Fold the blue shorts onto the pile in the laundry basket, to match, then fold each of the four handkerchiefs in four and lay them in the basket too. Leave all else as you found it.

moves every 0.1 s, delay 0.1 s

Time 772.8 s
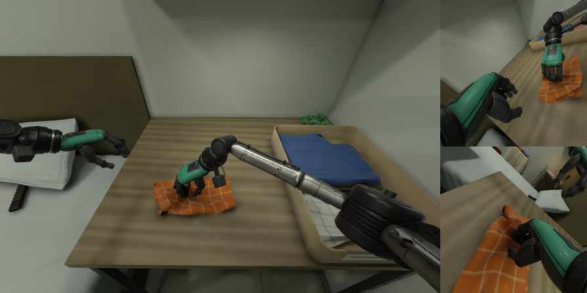C540 R480620333499600499400499495013t517540620i520567624m504570624r488572622l473573609e573571288 L426590344536593509437532429031t515476624i521430625m504430625r487429622l473427610e380550242 E500532

Rt499486503i500505501m500503501r500503500l500503500
Rt499484503i500507501m500504501r500505500l500505500
Rt499487502m500504501r500505500
Rt499488502i501505501m500504501
Rt500492502i500501501m500501501r500499500l500499500
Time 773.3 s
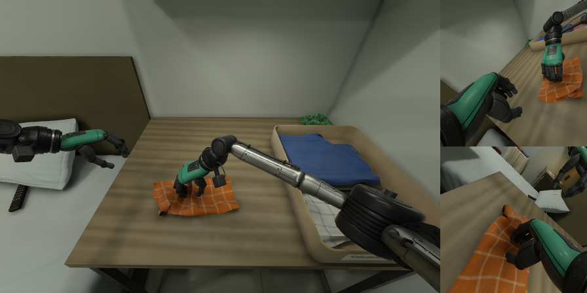C540 R480620333499600499400499495032t515526623i521572625m504572625r488573622l473575609e573571288 L426590344536593509437532429031t515476624i521430625m504430625r487429622l473427610e380550242 E500532

Rt500493501i500499500m500500501
Rt500502500i500499500r500495500l500495500
Rt501508499i500497500m500498500r500495500
Rt501513497i500495499m500497499
Rt502520495i500490498m500495498
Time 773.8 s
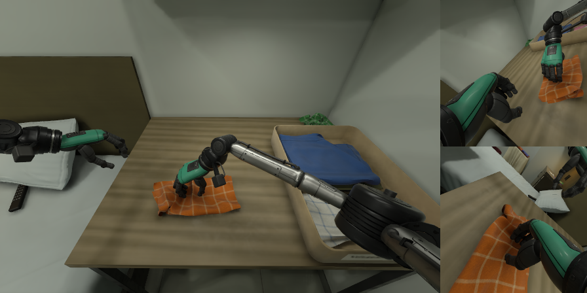C540 R480620333499600500400499495035t515523624i521573625m504573625r488570622l473572609e572571288 L426590344536593509437532429031t515476624i521430625m504430625r487429622l473427610e380550242 E500532

Rt501518495i500490498m500494499r500498500l500498500
Rt501508498i500494499l500497500
Rt500503500i500496500m500497500r500497500l500496500
Rt499497502i500500501r500497500l500496500
Rm500498500r500497500l500497500
